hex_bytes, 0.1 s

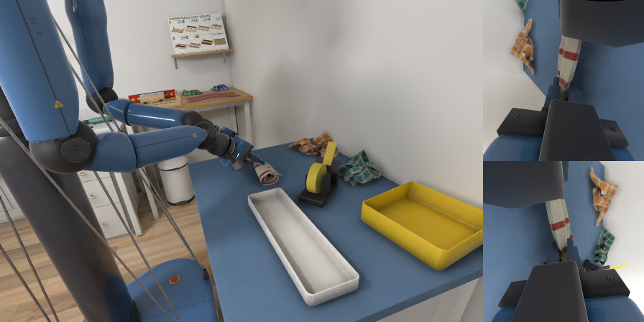R 19 356 723, 65 65 39, 61 -75 23, 16. L -18 357 823, 75 65 14, -61 76 -23, 17. Base. Camera 397, -4 42 91, 100 10 0

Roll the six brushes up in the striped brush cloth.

8147CF7F67BF8007F3E738068397EE85B7F9813E72800800800
